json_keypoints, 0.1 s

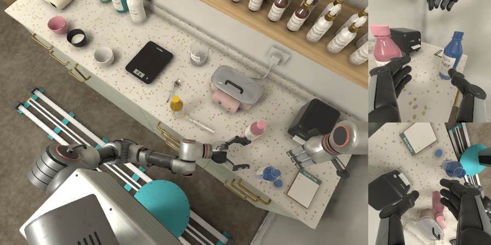R 601 -284 233, 0 0 -100, -93 36 0, 44, tips 0 -32 145, 23 30 147, 0 30 147, -23 30 146. L 511 -149 100, 59 -79 -17, -80 -60 1, 78, tips 0 49 145, 23 -47 147, 0 -46 147, -23 -47 147. Base. Camera 267 -52 938, 22 21 -95, 64 -77 -2
{"right": {"points": [601.2, -283.9, 353.2, 630.6, -296.0, 233.2, 571.1, -272.8, 233.3], "thumb": [0.0, -31.7, 144.6], "index": [23.0, 29.7, 146.9], "middle": [0.0, 29.9, 146.8], "ring": [-23.0, 29.8, 146.4]}, "left": {"points": [440.3, -54.5, 120.1, 471.9, -178.7, 100.4, 550.3, -120.0, 99.8], "thumb": [0.0, 49.2, 145.2], "index": [23.0, -46.7, 146.9], "middle": [0.0, -46.5, 146.6], "ring": [-23.0, -46.9, 146.8]}, "base": [0.0, 0.0, 0.000]}

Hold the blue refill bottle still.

{"right": {"points": [601.3, -284.0, 353.1, 630.8, -296.3, 233.1, 571.2, -272.9, 233.1], "thumb": [0.0, -31.8, 144.5], "index": [23.0, 29.6, 147.0], "middle": [0.0, 29.7, 146.9], "ring": [-23.0, 30.0, 146.3]}, "left": {"points": [440.4, -54.8, 120.1, 471.9, -179.0, 100.4, 550.5, -120.2, 99.7], "thumb": [0.0, 49.1, 145.3], "index": [23.0, -47.0, 146.9], "middle": [0.0, -46.5, 146.5], "ring": [-23.0, -47.2, 146.8]}, "base": [0.1, 2.3, -0.005]}
